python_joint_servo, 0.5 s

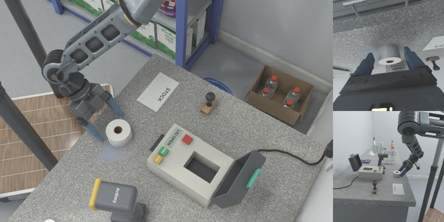R joints 37 100 126 134 136 82 41, 412 -424 38, 41 -39 -82, 69 72 0, 84. Torso joints 411. Camera 502 -913 948, 8 48 -87, 98 -18 -1
arm.servo_j([0.640, 1.738, 2.203, 2.339, 2.375, 1.436, 0.717])
arm.gripper.move(0.084)
torso.move(0.411)

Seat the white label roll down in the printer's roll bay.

arm.servo_j([0.639, 1.716, 2.227, 2.308, 2.402, 1.419, 0.726])
arm.gripper.move(0.072)
